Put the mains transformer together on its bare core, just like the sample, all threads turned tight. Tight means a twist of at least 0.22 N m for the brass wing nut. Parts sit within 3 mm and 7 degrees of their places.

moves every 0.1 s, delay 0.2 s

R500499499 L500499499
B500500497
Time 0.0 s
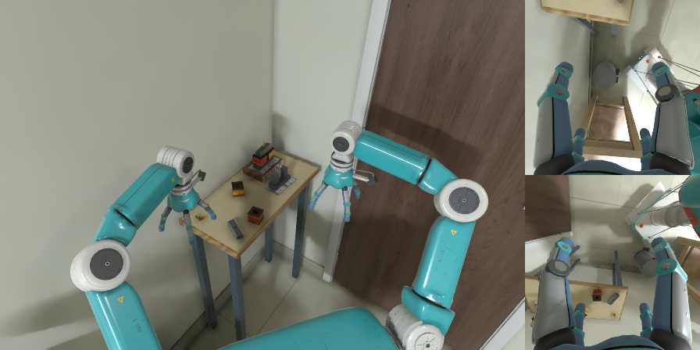C539 R553673432500600500405500470126t500427623i572500623m500572623r428500623e611634391 L449681418500600500595500531126t500573623i573500623m500427623r427500623e423641351

B500500491
B500500481
R502498498 L502498499 B500500470
B500499461
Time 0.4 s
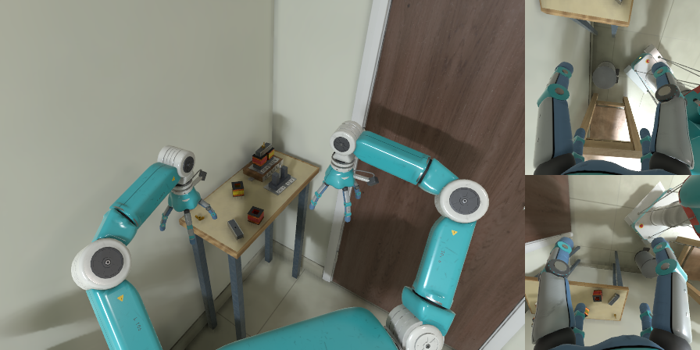C539 R554673432500600500404500471126t500427623i572500623m500572623r428500623e611634390 L450682419500600500596500529126t500573623i573500623m500427623r427500623e423641352

B500497454
B500496446
R501499500 B500495439
B500493434
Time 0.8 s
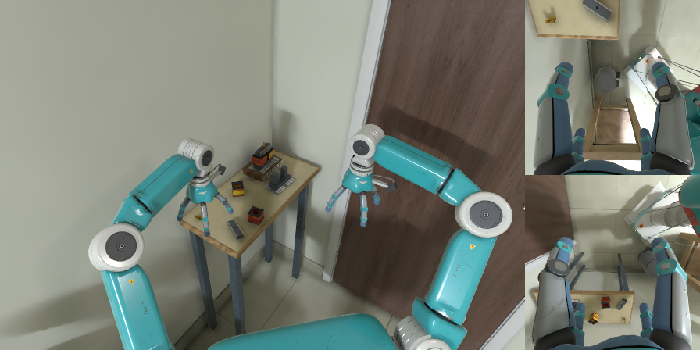C539 R567673427500600500401500483126t500427623i572500623m500572623r428500623e618634381 L463681427500600500598500518126t500573623i573500623m500427623r427500623e427641363

L501499500 B500490430
B500488426
L501499500 B500486425
B500483425
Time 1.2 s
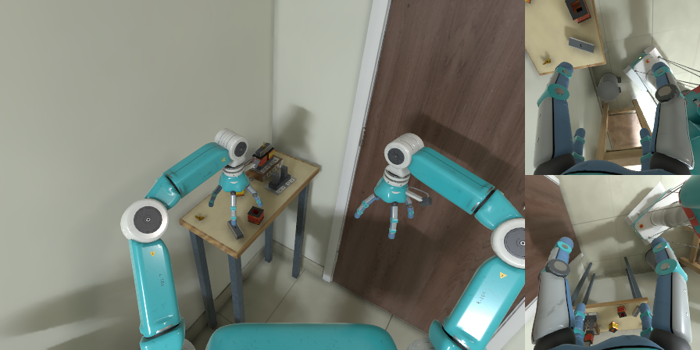C539 R587673416500600500400500504126t500427623i572500623m500572623r428500623e627634361 L485681438500600500600500497126t500573623i573500623m500427623r427500623e436641381

B500480425
R501499500 B499477427
B499474429
B499472430
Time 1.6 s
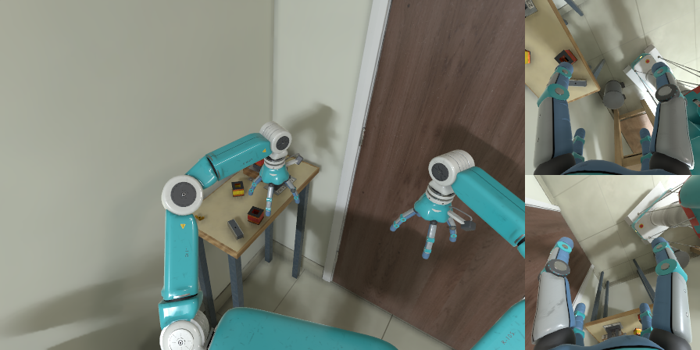C539 R608673399500600500404500528126t500427623i572500623m500572623r428500623e633634336 L514681445500600500596500473126t500573623i573500623m500427623r427500623e453641402

B498469436
B498466444
B498463448
B498461457
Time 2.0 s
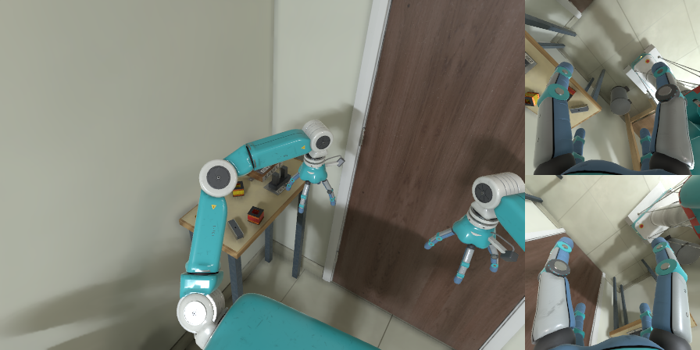C539 R623673380500600500412500548126t500427623i572500623m500572623r428500623e633634313 L541681446500600500588500452126t500573623i573500623m500427623r427500623e472641418

L501499500 B497458470
B497457474
R497497499 B496456472
B497455478
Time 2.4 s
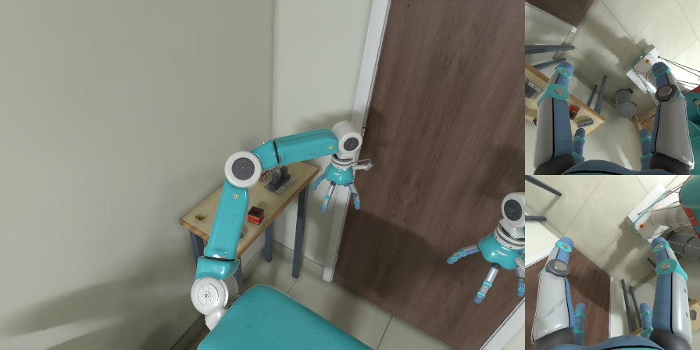C539 R630673369500600500420500560126t500427623i572500623m500572623r428500623e630634298 L558682445500600500581500441126t500573623i573500623m500427623r427500623e488641426

B498454481
B501453487
L499498499 B509453496
B522452507
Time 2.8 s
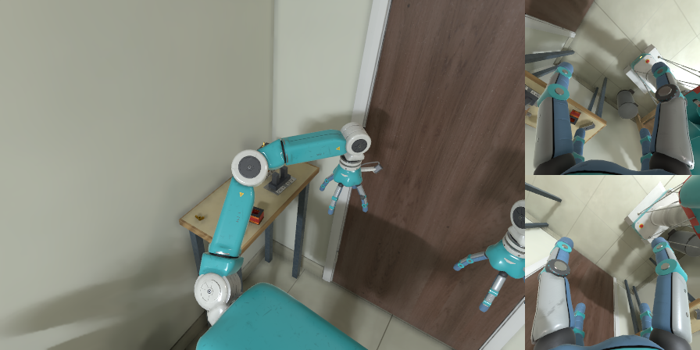C539 R631673363500600500423500564126t500427623i572500623m500572623r428500623e628634292 L563681442500600500577500437126t500573623i573500623m500427623r427500623e493641428

R502501503 B534453520
L501502505 B543454521
R500499501 B551454521
L499497498 B559455522
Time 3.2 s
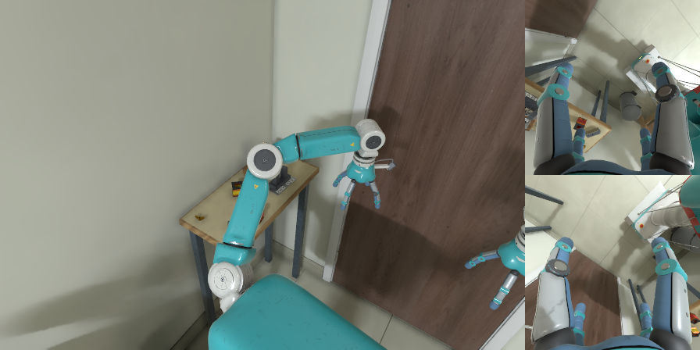C539 R639673366500600500426500567126t500427623i572500623m500572623r428500623e632634293 L575681448500600500575500434126t500573623i573500623m500427623r427500623e502641436

B566456522
B570458522
B572459522
B572460522
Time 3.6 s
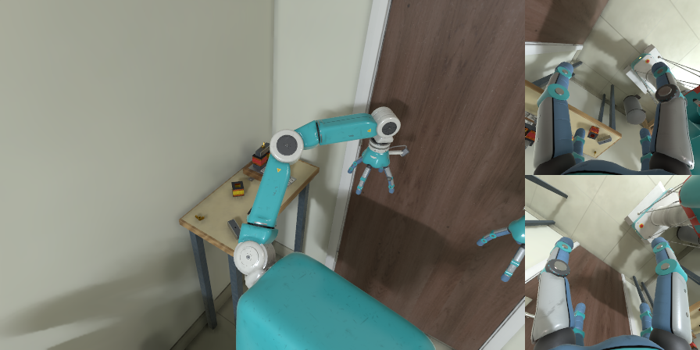C539 R655673384500600500426500567126t500427623i572500623m500572623r428500623e647634311 L591681466500600500575500433126t500573623i573500623m500427623r427500623e518641453

B571461523
L499499499 B567462523
B561463523
B553464523
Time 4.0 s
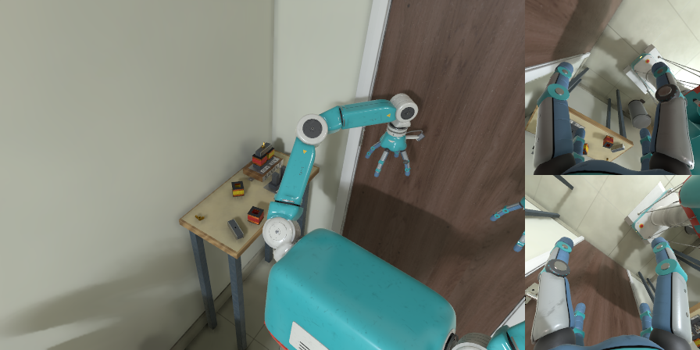C539 R675673405500600500426500567126t500427623i572500623m500572623r428500623e666634332 L611681488500600500574500433126t500573623i573500623m500427623r427500623e537641474

B545464523
B535465523
B524465523
B513465524
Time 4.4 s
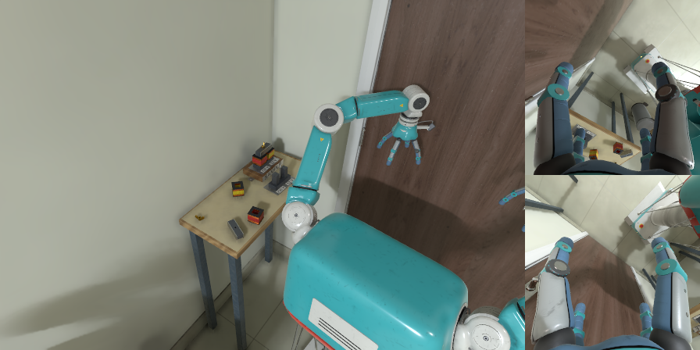C539 R688673420500600500426500567126t500427623i572500623m500572623r428500623e680634347 L624681502500600500574500433126t500573623i573500623m500427623r427500623e551641490

B507465531
R497498499 B503466535
R499499501 L499500501 B502467537
B502468542
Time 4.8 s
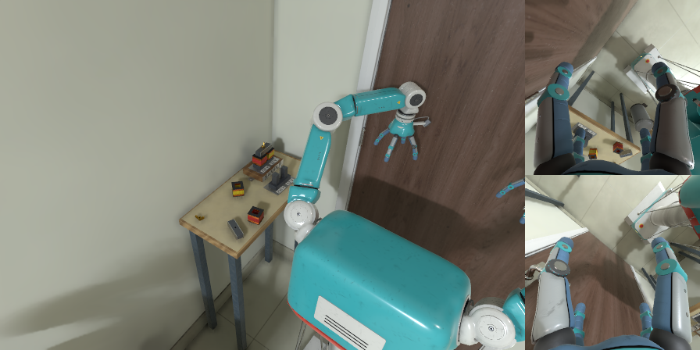C539 R688673428500600500422500563126t500427623i572500623m500572623r428500623e686634356 L620681507500600500578500437126t500573623i573500623m500427623r427500623e551641493

B502470552
R499499500 L499498500 B502471564
B501473567
R500499501 L500499500 B500475571
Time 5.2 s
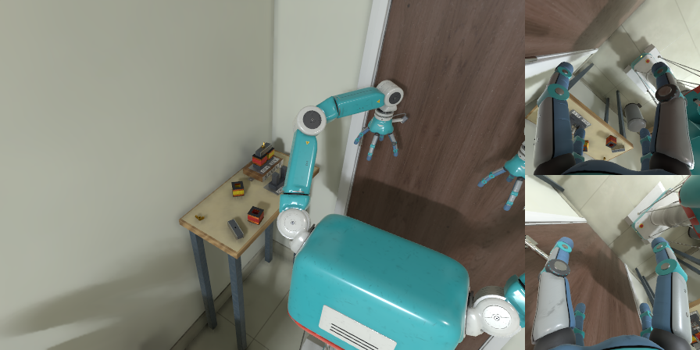C539 R682673443500600500414500551126t500427623i572500623m500572623r428500623e690634370 L602681511500600500587500450126t500573623i573500623m500427623r427500623e537641487

B500478568
B499481558
B499483552
B498485540
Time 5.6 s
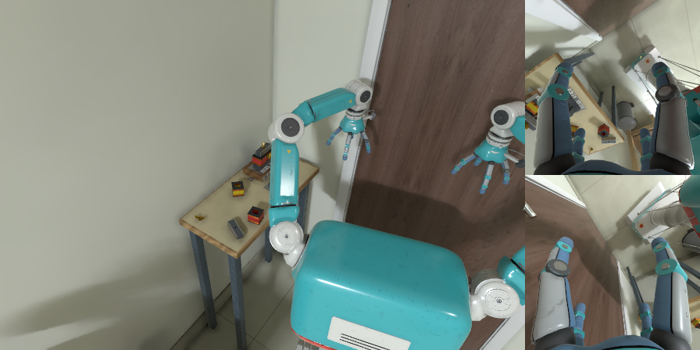C539 R669673461500600500406500533126t500427623i572500623m500572623r428500623e692634392 L578681512500600500595500468126t500573623i573500623m500427623r427500623e519641476

R500499499 B498486527
B498488512
R501498497 L501498499
hold
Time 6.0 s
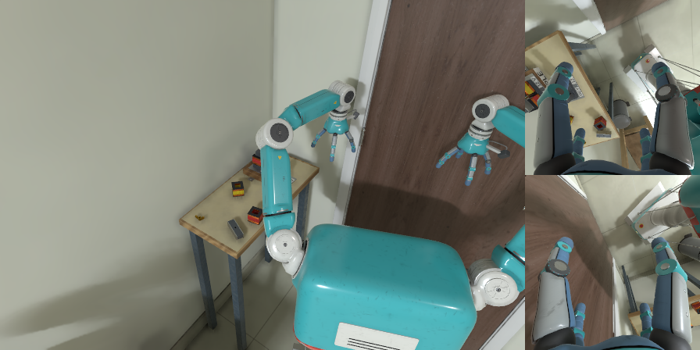C539 R662673470500600500403500523126t500427623i572500623m500572623r428500623e691634405 L566681511500600500597500477126t500573623i573500623m500427623r427500623e509641467

hold
hold
L500499499
R500499500
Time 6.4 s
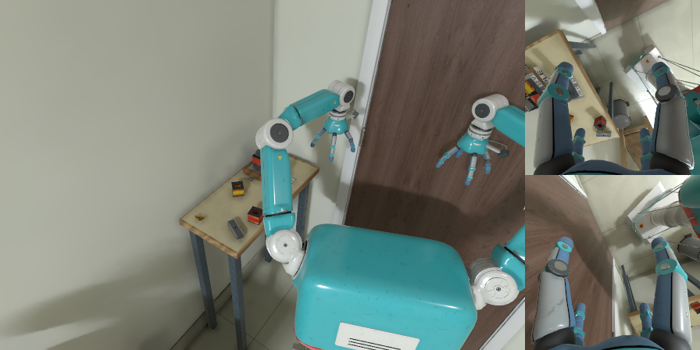C539 R662673470500600500403500523126t500427623i572500623m500572623r428500623e691634405 L566681511500600500598500478126t500573623i573500623m500427623r427500623e509641467

hold
hold
L498499499t500499500i499500500m500501500r501500500 B500500500
L491503500500499500500t500491500i491500500m500509500r509500500
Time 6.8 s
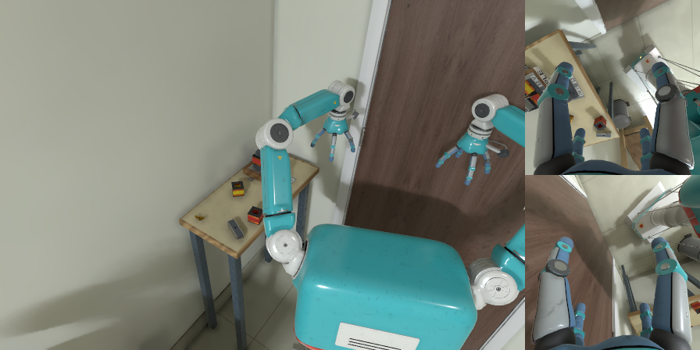C539 R662673470500600500403500523126t500427623i572500623m500572623r428500623e691634406 L566681511500600500598500478126t500573623i573500623m500427623r427500623e509641467

L481508504500497500500t500488500i488500500m500512500r512500500
L467512503500495500500t500489500i489500500m500511500r511500500
L457515503500494500500t500492500i489500500m500511500r511500500
R500499499 L452520507500494500500t500494500i489500500m500511500r511500500
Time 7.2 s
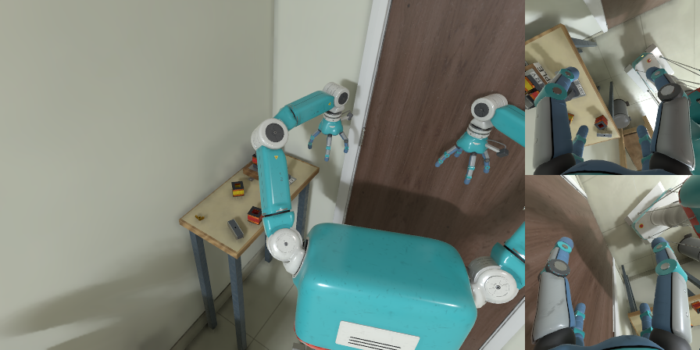C539 R662673471500600500403500522126t500427623i572500623m500572623r428500623e692634407 L560684513500600500598500481112t500563623i563500624m500437624r437500624e505642468

L449523508500494500500t500495500i490500500m500510500r510500500e460510493
L448522506500494500500t500495500i496500500m500504500r504500500e462510491
L448521505500494500500t500494500i497500500m500503500r503500500e464513490
L448522507500494500500t500501500i494500500m500506500r506500500e467515491
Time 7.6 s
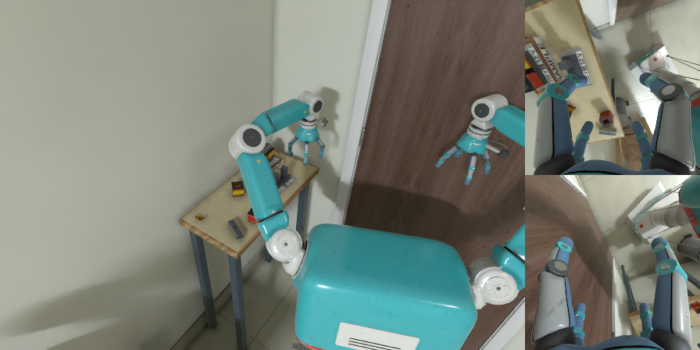C539 R662673471500600500403500522126t500427623i572500623m500572623r428500623e692634406 L539693515500600500600500490092t500555624i551500623m500449623r449500623e489646465

L448522508500494500500t500492500i480500498m500520498r520500498e469515490
R500498499 L448521507500494500500t500497500i499500500m500500499r500500499
L448522505500494501500i505500500m500495500r495500500
L448522506500494501500
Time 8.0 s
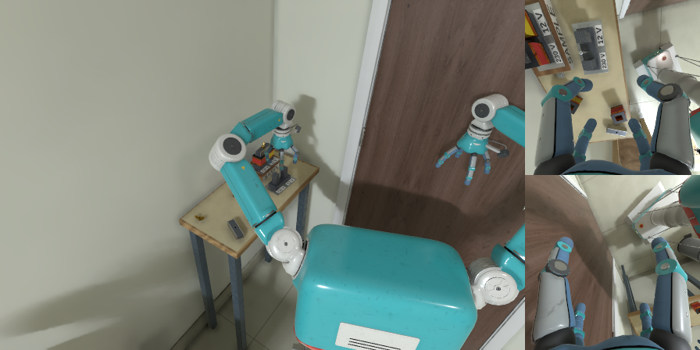C539 R662673471500600500403500522126t500427623i572500623m500572623r428500623e691634406 L517703519501600500600499499076t500549624i540500623m500460623r460500623e474652461

L448522507500494500500
L447521507500494500500
L448521506500494500500e485512492
L452520506500494500500
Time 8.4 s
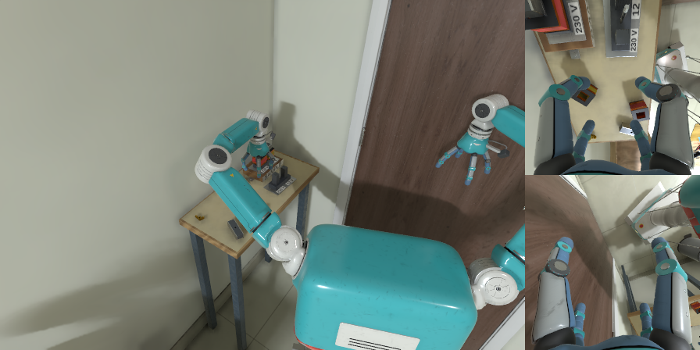C539 R662673470500600500403500522126t500427623i572500623m500572623r428500623e692634406 L494713522500600500600500508083t500549624i548500623m500452623r452500623e463659457

L457517505501494501500
R499499500 L467513503501495501500
L477508502500496500500
L489503501
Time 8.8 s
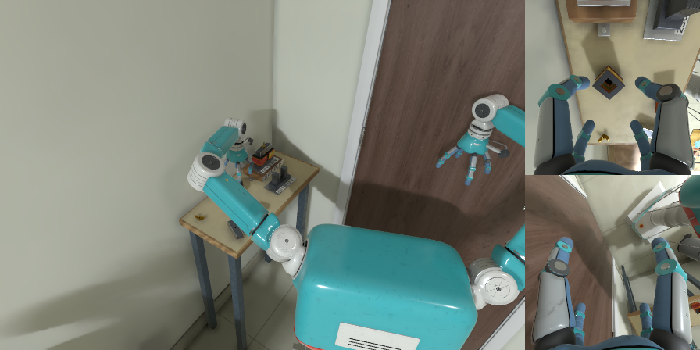C539 R662673470500600500403500523126t500427623i572500623m500572623r428500623e692634406 L475722525500600500599500517084t500549624i549500623m500452623r451500623e458664454

hold
L500498499
hold
hold
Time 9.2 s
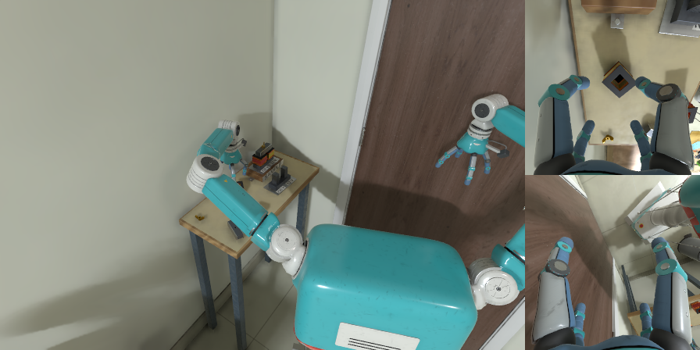C539 R662673470500600500403500523126t500427623i572500623m500572623r428500623e691634406 L471723525500600500598500519084t500549624i549500623m500451623r451500623e457666454

hold
hold
L500497499
hold
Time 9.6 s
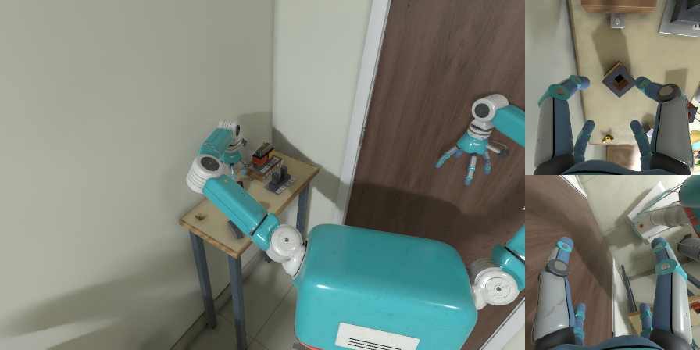C539 R662673470500600500403500523126t500427623i572500623m500572623r428500623e691634406 L470723525500600500598500519084t500549624i549500623m500451623r451500623e457666454

hold
hold
L503505500t500496500i495500500m500505500r505500500
L506511500
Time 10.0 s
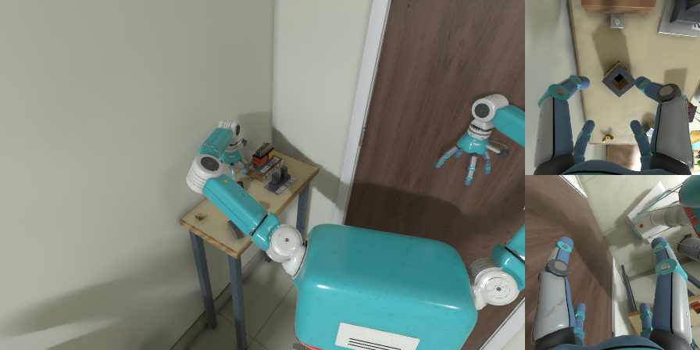C539 R662673470500600500403500523126t500427623i572500623m500572623r428500623e691634406 L471723525500600500598500519084t500549624i549500623m500451623r451500623e457666454

L507515500t500496500i495500500r505500500
L508517501501501500500t500495500i495500500m500505500r505500500
L508518501i495500500m500505500r505500500
L506519500t500495500i495500500m500505500r505500500
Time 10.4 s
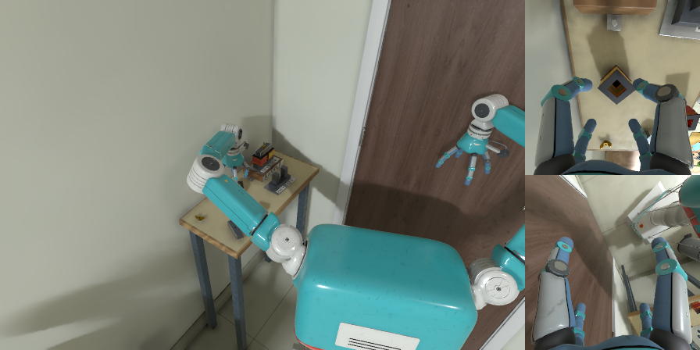C539 R662673470500600500403500523126t500427623i572500623m500572623r428500623e691634406 L473728526500600500598500519075t500544624i544500623m500456623r456500623e457667455

L503518500t500495500i495500500m500505500r505500500
L501516500t500494500i495500500m500505500r505500500
L500513499t500494500i495500500m500505500r505500500
L500510499t500494500i495500500m500505500r505500500
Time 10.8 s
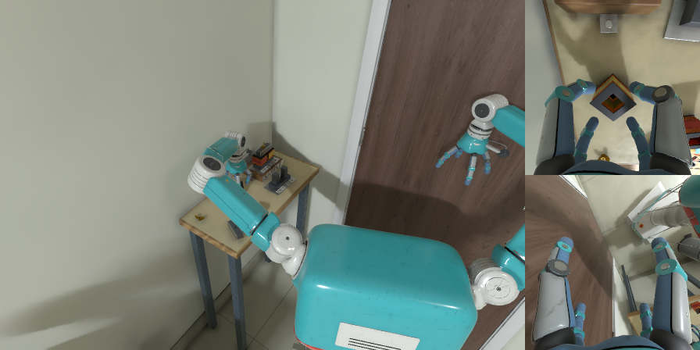C539 R662673470500600500403500523126t500427623i572500623m500572623r428500623e691634406 L475737526500600500598500518063t500538624i538500623m500461623r462500623e457668456

Lt500494500i495500500m500506500r506500500
Lt500494500i494500500m500506500r506500500
Lt500494500i494500500m500506500r506500500
Lt500493500i494500500m500506500r501500500
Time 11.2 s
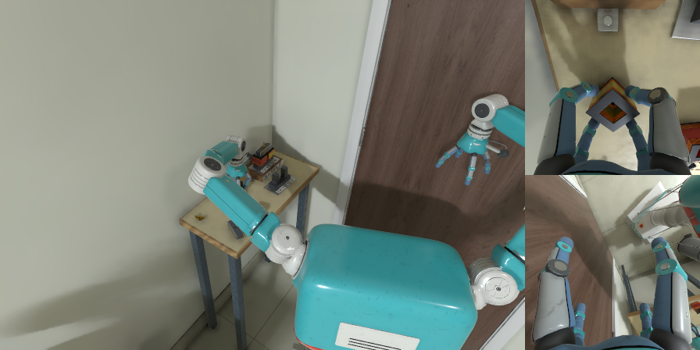C539 R662673470500600500403500523126t500427623i572500623m500572623r428500623e691634406 L475741526500600500598500518050t500531624i533500623m500468623r468500623e457670457

Lt500499499i497500499m500501499
Lt500489496i486500495m500514495r516500495
L499499499t500480491i474500488m500527488r529500487
Lt500474487i467500482m500534482r536500481
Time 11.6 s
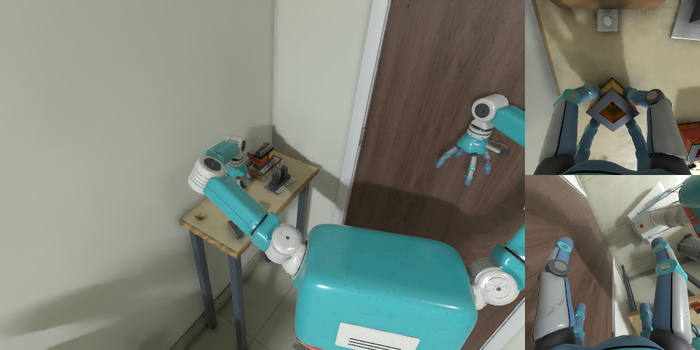C539 R662673470500600500403500523126t500427623i572500623m500572623r428500623e691634406 L475741526500600500598500518045t500529624i529500624m500470624r468500624e457670457

Lt500474486i466500481m500535480r536500480
L499498499
Lm500534481
Lt500475487
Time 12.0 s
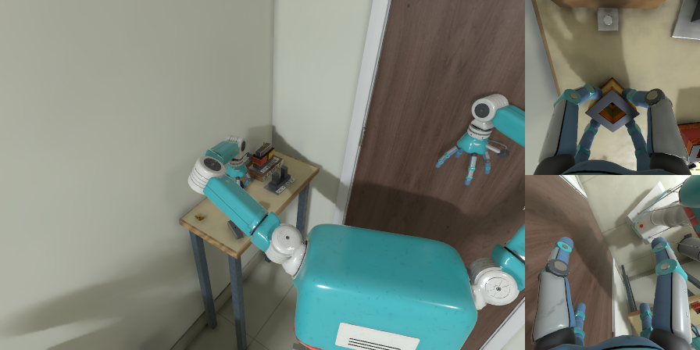C539 R662673470500600500403500523126t500427623i572500623m500572623r428500623e691634406 L475741526500600500598500518041t500527623i528500623m500472623r471500623e457670457

hold
hold
L500491499
L500482499
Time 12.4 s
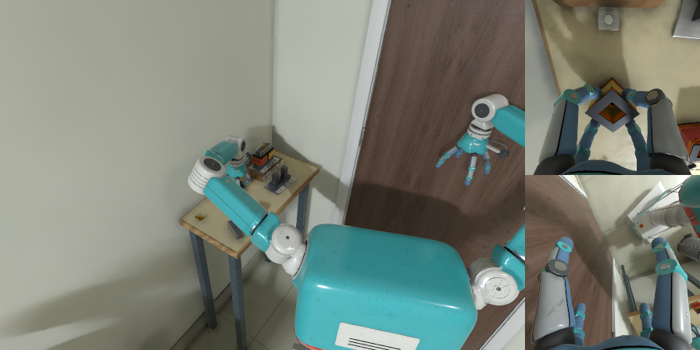C539 R662673470500600500403500523126t500427623i572500623m500572623r428500623e691634406 L475741526500600500598500518041t500527623i528500623m500472623r471500623e457670457

L502469500500496500500
L504459501500492500500
L510449504500488500500
L517445507500486500500
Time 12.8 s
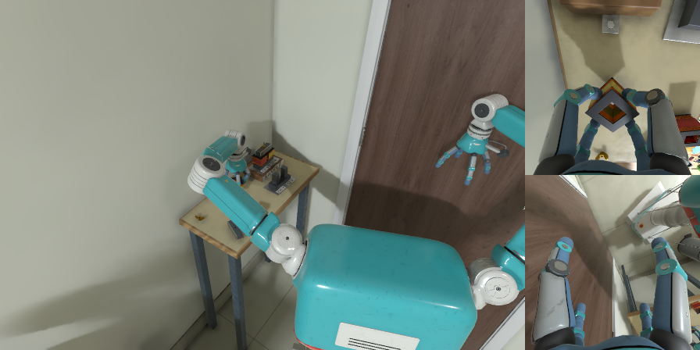C539 R662673471500600500403500523126t500427623i572500623m500572623r428500623e691634406 L475732526500600500597500522041t500527623i528500623m500472623r471500623e457668456

L529450512500485500500
L540460518500485501500
L548475522500485501500
L552487524500485500500e542491527
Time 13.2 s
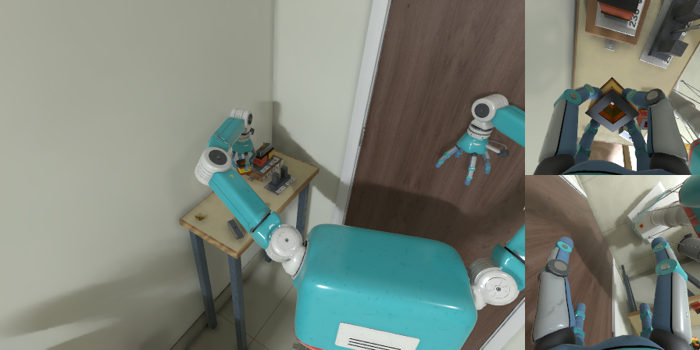C539 R662673470500600500403500523126t500427623i572500623m500572623r428500623e691634406 L485712531500600500591500542041t500527623i528500623m500472623r471500623e463663459

L554495525500484500500e547495528
L554498525501484500500e548500527
L551502523501485500500e547506525
L546505521501486500500e544510521
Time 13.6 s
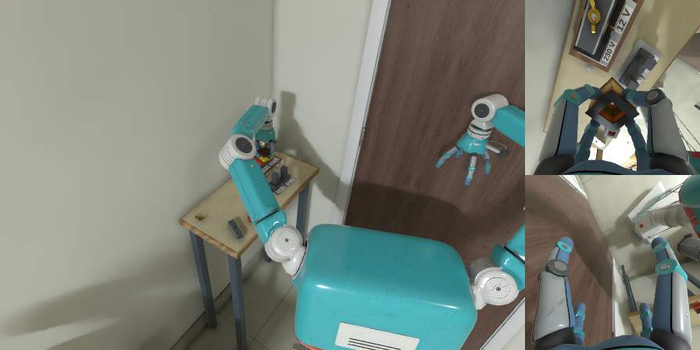C539 R662673471500600500403500523126t500427623i572500623m500572623r428500623e691634406 L507707541500600500579501562041t500527623i528500623m500472623r471500623e481659471

L533508515501487500500e533510515
L520509508500489500500
L508505503500494500500
hold
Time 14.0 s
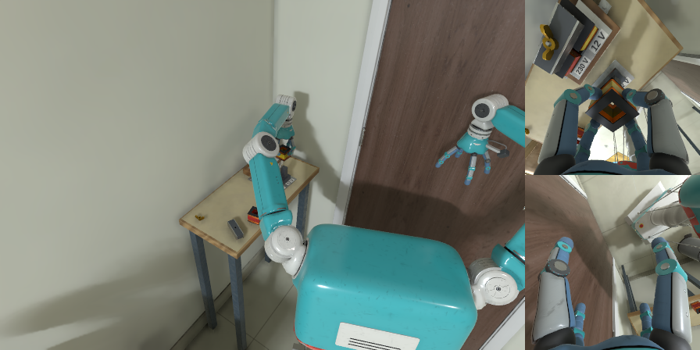C539 R662673471500600500403500523126t500427623i572500623m500572623r428500623e691634406 L524711549500600500564500577041t500527623i528500623m500472623r471500623e499662480

hold
hold
hold
Lt500492496m499518492
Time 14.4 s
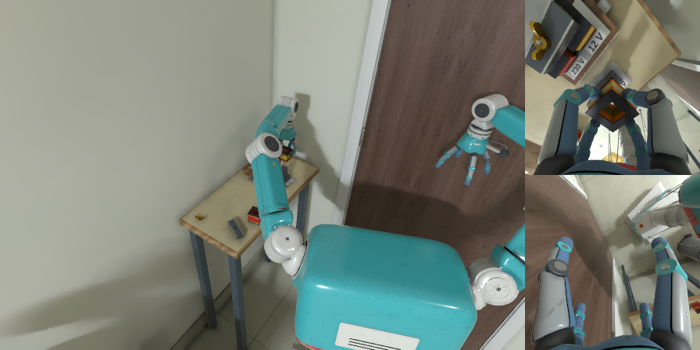C539 R662673470500600500403500523126t500427623i572500623m500572623r428500623e691634406 L526713550500600500562500579041t500527623i528500623m500472623r471500623e502664481

Lt500517500m500486502
Lt500518500
Lt500520500m500486502
Lm500486500
